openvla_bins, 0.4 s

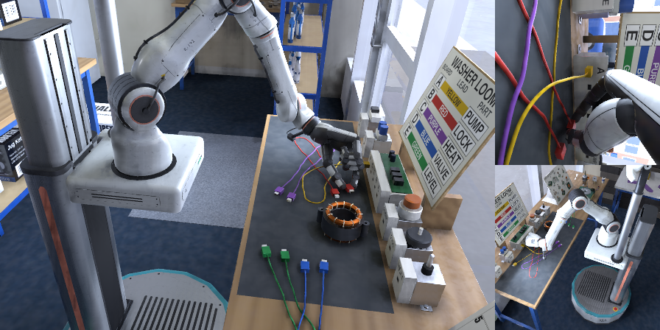R 305 53 1230, 16 94 -31, 98 -12 16, 5, tips 21 46 176, 23 82 178, 9 63 97, -14 58 86, -30 57 77. Base. Camera 1555, 3 -85 -52

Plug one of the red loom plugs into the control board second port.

127 100 123 130 86 102 0 128 131 127 129 125 127 128 128 124 127 129 125 127 129 125 128 128 128
